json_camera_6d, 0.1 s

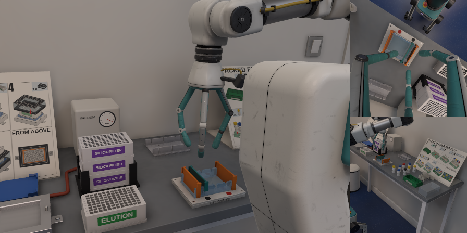R 63 71 708, -4 95 31, -92 9 -39, 60, tips 0 -36 199, 31 18 199, -31 18 199. Camera 413, 4 -95 -30
{"arm": {"position": [0.063, 0.071, 0.708], "rotation": [0.394, 0.297, -0.870, -0.918, 0.085, -0.387], "gripper": 0.060, "thumb": [0.000, -0.036, 0.199], "index": [0.031, 0.018, 0.199], "middle": [-0.031, 0.018, 0.199]}}

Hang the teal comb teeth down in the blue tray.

{"arm": {"position": [0.065, 0.060, 0.701], "rotation": [0.394, 0.294, -0.871, -0.918, 0.087, -0.386], "gripper": 0.060, "thumb": [0.000, -0.037, 0.199], "index": [0.032, 0.018, 0.199], "middle": [-0.031, 0.018, 0.199]}}
